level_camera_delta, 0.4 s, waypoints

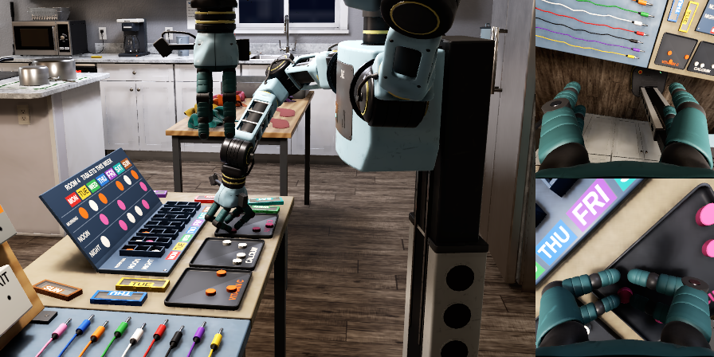R -108 567 1567, -13 98 15, 74 0 67, 7, tips 19 -12 108, 19 11 107, -19 14 108, -19 -13 108. L -77 172 963, 0 100 0, -4 0 100, 112, tips 19 66 131, 19 -66 131, -19 -66 131, -19 66 131. Base. Camera 572, 0 26 96, 100 1 0

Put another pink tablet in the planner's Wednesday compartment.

R493481497500495500499t500500500i500500500m500497499r500503499 L500500500 B500500500
